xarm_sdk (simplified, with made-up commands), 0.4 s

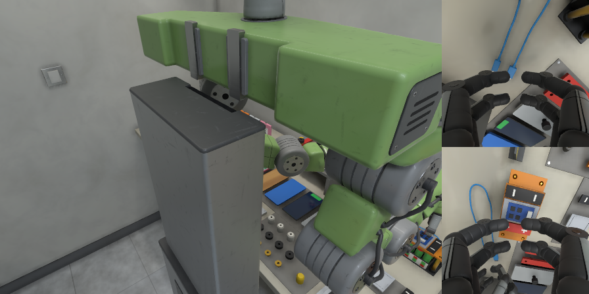R 491 -196 909, 0 0 -100, -97 -26 0, 15, tips 18 -16 130, 18 15 130, -18 15 130, -18 -15 130. L 515 -29 863, -1 1 -100, -78 -62 0, 14, tips 18 15 130, 18 -15 130, -18 -15 130, -18 15 130. Base. Camera -265 -333 1557, 45 71 -54, 83 -56 -5
right.set_servo_cartesian([491.1, -196.5, 909.4, -179.7, 0.0, -75.0])
right.set_gripper_position(102)
right.move_thumb(18.4, -15.8, 130.2)
right.move_index(18.4, 15.3, 130.3)
right.move_middle(-18.4, 15.3, 130.3)
right.move_ring(-18.4, -15.3, 130.3)
left.set_servo_cartesian([514.8, -28.7, 863.3, 179.9, 0.8, -51.4])
left.set_gripper_position(97)
left.move_thumb(18.4, 15.1, 130.4)
left.move_index(18.4, -15.2, 130.4)
left.move_middle(-18.4, -15.2, 130.4)
left.move_ring(-18.4, 15.2, 130.4)
base.move(0.0, 0.0, 0.0)

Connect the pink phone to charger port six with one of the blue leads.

right.set_servo_cartesian([491.8, -196.3, 909.0, -179.7, 0.0, -75.0])
right.set_gripper_position(100)
right.move_thumb(18.4, -16.5, 130.3)
right.move_index(18.4, 15.4, 130.2)
right.move_middle(-18.4, 15.4, 130.2)
right.move_ring(-18.4, -15.4, 130.2)
left.set_servo_cartesian([532.5, -45.0, 833.2, 180.1, 0.3, -60.6])
left.move_thumb(18.4, 15.5, 129.9)
left.move_index(18.4, -14.9, 130.5)
left.move_middle(-18.4, -14.9, 130.5)
left.move_ring(-18.4, 14.9, 130.5)
base.move(0.1, 0.0, 0.0)
